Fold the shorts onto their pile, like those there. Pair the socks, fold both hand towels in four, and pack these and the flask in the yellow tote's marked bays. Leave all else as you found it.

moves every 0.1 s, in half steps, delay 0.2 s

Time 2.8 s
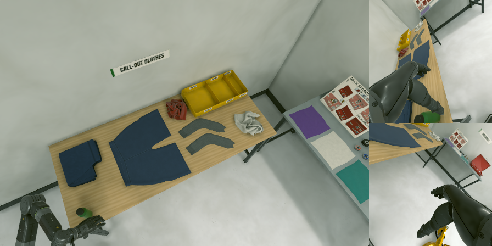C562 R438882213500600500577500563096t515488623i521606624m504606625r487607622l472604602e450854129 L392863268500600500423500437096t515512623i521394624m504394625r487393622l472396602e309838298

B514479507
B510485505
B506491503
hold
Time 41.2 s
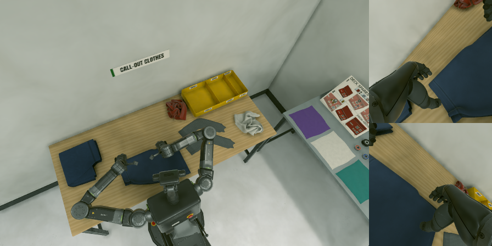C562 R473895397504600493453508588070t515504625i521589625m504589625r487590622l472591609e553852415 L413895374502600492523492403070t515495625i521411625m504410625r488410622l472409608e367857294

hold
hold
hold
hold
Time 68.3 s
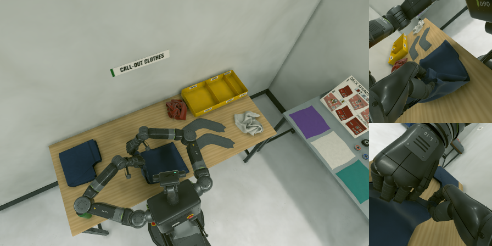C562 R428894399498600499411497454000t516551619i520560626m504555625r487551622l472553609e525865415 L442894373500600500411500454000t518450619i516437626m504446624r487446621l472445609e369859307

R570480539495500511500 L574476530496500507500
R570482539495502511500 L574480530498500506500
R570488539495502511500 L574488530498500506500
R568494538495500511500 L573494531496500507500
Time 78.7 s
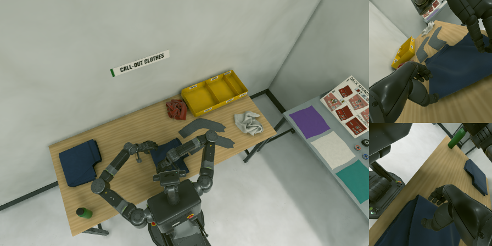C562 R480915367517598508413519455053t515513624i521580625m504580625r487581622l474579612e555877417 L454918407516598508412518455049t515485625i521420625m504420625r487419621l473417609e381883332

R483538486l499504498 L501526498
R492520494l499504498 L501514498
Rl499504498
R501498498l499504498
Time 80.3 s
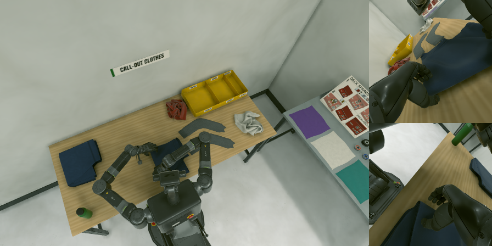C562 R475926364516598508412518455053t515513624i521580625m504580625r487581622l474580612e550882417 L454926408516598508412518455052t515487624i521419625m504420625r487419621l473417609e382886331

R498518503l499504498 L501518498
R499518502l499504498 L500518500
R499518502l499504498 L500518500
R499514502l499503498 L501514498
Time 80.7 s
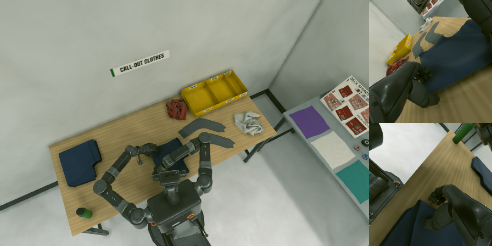C562 R475930364516598508413518455053t515513624i521580625m504580625r487581622l474580611e551885416 L454930408516598508412518455052t515487624i521419625m504420625r487419621l473417609e382888331

Rl499503498
Rl499503498
Rl499504498
Ri500502500l499504498
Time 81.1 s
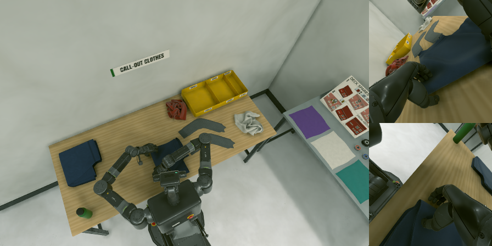C562 R474931364515598508412517455052t515513624i521579625m504580625r487581622l474579612e551886416 L454931408515599508412517455052t515486624i521419625m504420625r487419621l473417609e383889331

R503504502t500503500i500499500r500495500l499506498 L503508499501500498500t500498500i500501500r500505500l500505500
R505504503502500497500t500509499i500496500m500498500r500493500l499500498 L504508501t501492500i500504500m500502500r500506500l500506500
Rt501518497i499491499m500495499l499496498 L504508501502500497500t501482497i500509499m500504499
R508504503503500495500t502529493i499483498m500491499r500497500l499494498 L507508500t502468493i500515498m500508499l500502500
R508504503503500495500t502524494i499485498m500491499r500496500l499495499 L507506500502500494500t502471492i500515497m500509498r500504500l500504500
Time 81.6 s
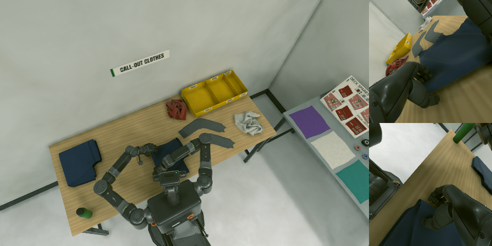C562 R474931365516598508413518455035t516525623i521573624m504576624r487574622l473577610e552886416 L454931409516598509413518455036t516475623i521426625m504423624r488425621l473423609e383889331

R507500500502500494500t499488502i500505501m500500501r500501500l500501500 L507500500t499512503i500498501m500502501r500501500l500501500
R504500498502500494500t499486504i501505501m500503501r500499500l500499500 L504502498502500497500t498519505i500496501m500500501r500501500l500501500
R506500499503500495500t499493503i501501501m500501501r500494500l500494500 L503502499502500497500t499509503i500500501r500506500l500506500e498502499
R506502499503500495500t500507499i500496500m500499500 L503504499503500495500t500494499i500505499m500501500e499502497
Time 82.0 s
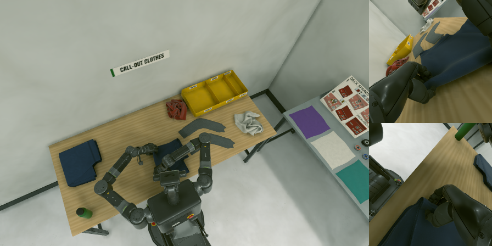C562 R476931366519598509413522456029t515527623i521569624m504572624r487574622l472575610e551885416 L456931409519598510413521455029t516472623i521429625m504428624r487427621l472425609e383891331

R507502500503500495500t501515497i500493499m500497500 L504504501t501488498i500507499m500502500e499508497
R507502500503500495500t502521494i499489498m500495499 L506504502502500494500t501481494i500510497m500504499e502512497
R507502500502500494500m500495499r500498499l500498500 L504502501502500494500t502481493i500512497m500505499r500502500l500501500
R506500499503500492500t502516494i500490497m500495499r500497499l500497500 L503500499503500495500t502481492i500513497m500505499r500502500l500502500
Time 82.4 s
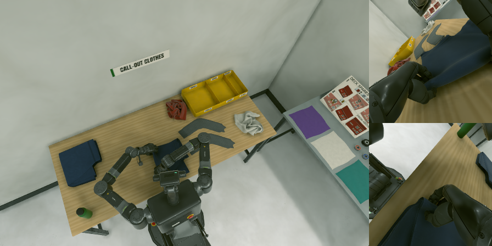C562 R476932366522597512414525456014t516537621i521563624m504569624r487567622l472569609e549884417 L457932409523597511414525456017t516464622i521434624m504431624r488432621l472431609e383892330

R506500499504500493500t501511497i500491498r500496500l500496500 L506500499503500495500t501485494r500502500
R504500501504498493500t502513495i500490497m500496499r500496500 L504502501504500493500t503478490i499516495m500507499r500502500l500503500
R506500502504498491500t501512495r500496500l501498500 L504502501503500492500t502480491i499515495r500503500l500503500
R507502500504500491500t502517492i500487496m500494499r500496500l501498500 L504502501504500491500t503476488i499517494m500507498r500503500l500503500
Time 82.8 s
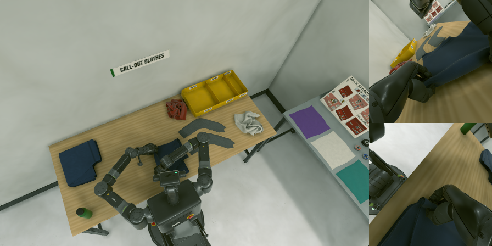C562 R477931366528595514416531456009t516541621i521563624m504565624r487564622l472565609e547883417 L457931410528595514415531457007t516457620i521436624m504435624r488435622l472434609e383894329

R506502499505500489500 L504504501506500492500t503478489m500507498r500503500l500502500
R506502499506500487500t503525487i499482494m500493498 L503504499507500490500t503477488i499519494m500507498l500502500
R506502499507500486500t504527486i499481493m501492497l500499500 L503504499506500487500t503477487i499520493m500508497r500503500
R507504500508500484500t504527485i499481493r501497499l500498500 L503506502507500486500t504476487i499522492l500502500
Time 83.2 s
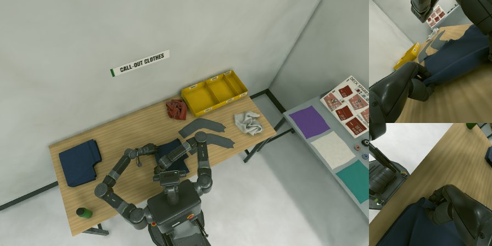C562 R478931367534593517418538458007t516541621i521562624m504564624r487563623l473563609e543881417 L458931410534593518418538458004t516455620i521435625m504436624r487437622l472436609e383898327

R506504502509500482500t504528485i499480493m501492497r501496499 L503506502508500484500m500509497r500503500
R507504500508500484500l500498500 L504506501507500486500
Rm500492497
Rt504530484i500480492m500492497r500496499 Li499523492l500501500
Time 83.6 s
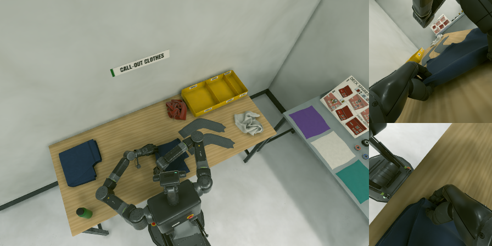C562 R478931367544587523423550460006t516541622i520561625m505562624r488562622l473561610e536879417 L459931410544587523423550461003t516454620i521435625m504436624r487438622l472438609e384905324

Rl500499500 Lt503476487r500503499
Ri499479492
Rm500492497l500499500 Lm500509496
Lt503475486i498524491m500510496l500501500
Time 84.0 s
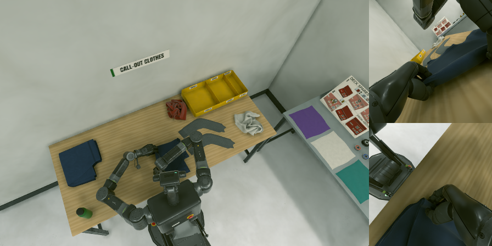C562 R479931367544587523423550460006t516541622i520561625m504562623r487561622l473560610e535878417 L459931410545586523423550461003t517454620i522435626m504436624r487439622l472439609e384905323

Rt504531483m500491497l500499500
Rr500496499 L502504501
Lr501503499
hold
Rt505532483i501479492l500499500
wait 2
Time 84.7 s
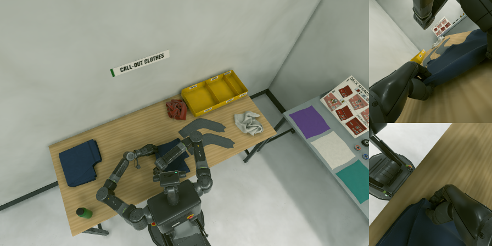C562 R479931367544587523423550460006t515540622i517560625m504561624r487560622l472559610e535878417 L459931410545586523423550461003t516454620i521435626m503437624r488439622l472440609e384905323

R506494502500500500500 L504492501
R506482502499500502500 L504480501498498503500
R506468502499500504500t505532482i503478491m501491497r501496499l500499499 L503466502496500507500
R506456499498500506500i503477491 L504454501497500508500r500503500
R504446498496500509500l500499500 L504444501498500511500l500501500e491448518
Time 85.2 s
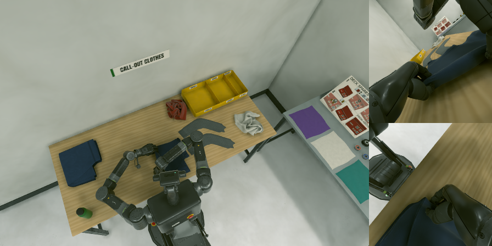C562 R479927368543588522422548460005t516542622i519562626m504561624r487559622l472558609e537877417 L459927411542588521421547460003t516454620i521436626m503437624r488440622l472440609e383902325

R503442499495500511500i501476490m501490496 L503442499497498512500e489442519
R502438501494500513500 L500436500496498514500t504474485i499524491r500503499e492440519
R502440501491500513500t503532482m500490496r501493497l500499500 L500440500496498514500e497444519
R500438500493500514500t502533482i489481492m500488495 L501436503497498515500
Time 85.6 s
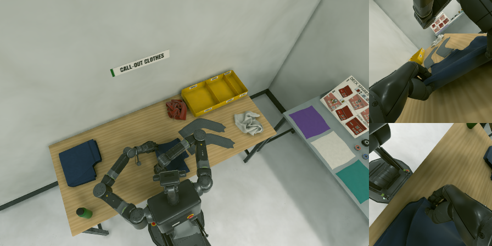C562 R479916368536591519419541458005t518541622i530558625m505562625r487560623l472558609e541872418 L459917411535592519418540458003t517455621i521436626m503437624r487440623l472441609e381891328

R500440500494500513500l500499500 L501440503496498517500t503473484i498524490m501510496
R499442502494500513500i492479491 L498440503496500517500
R498444503492500512500i499475489r500495498l500499500e524480499 L495442504497500515500
R497444505492500512500 L495442504498498513500
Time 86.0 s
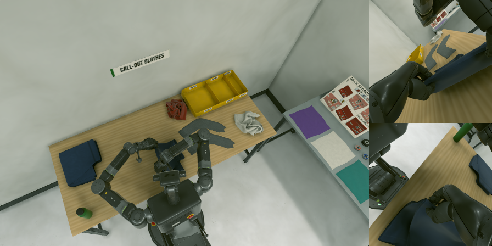C562 R479903368525596513415529456004t516543622i518562626m504561625r488557621l472557609e547868418 L458903412523596517414528456003t518455621i523437626m504438624r487440623l472441609e382879333

R493446507493502510500 L493444507501498513500r500503499
R489446512496500509500r501495498 L489446512503498514500e513450516
R486448514496500509500 L486446514503498514500
R483448518496500509500 L483448518501498513500t502472484
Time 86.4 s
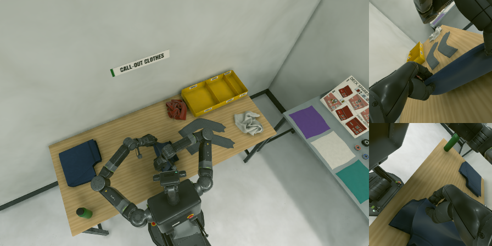C562 R477892371518598509413520455004t517543622i522562626m505561625r487557622l472557610e550864417 L456892414513598518413520455003t518455621i524437626m504438624r487441623l472441609e383869336

R481450521495500511500 L481448521501500513500
R480454523496500509500 L480454523501500513500
R481460521496502507500 L481458521502498511500l500501500
R483466515497500505500 L484466516503498509500
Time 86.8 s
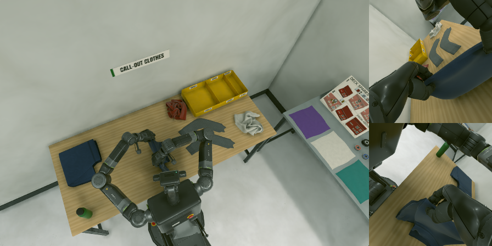C562 R472882375511599506412512455004t517543622i522562626m505561626r487557622l472557610e550862417 L452882419504598518412512455003t518455621i524437626m504438624r487441622l472441609e387861339

R488474511498500506500 L488474511502500508500
R492486504 L493486507
L499494502
L499498497
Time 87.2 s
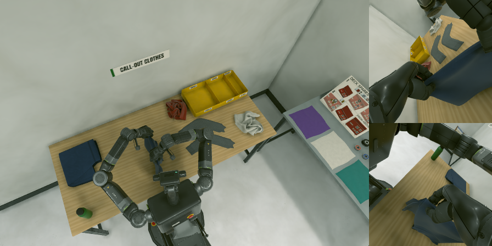C562 R470878378508600504411509455004t517543622i522562626m505561626r487557622l472557610e549861417 L449878421500598519411509455003t518455621i524437626m504438624r487441622l472442609e390857341

hold
hold
hold
hold
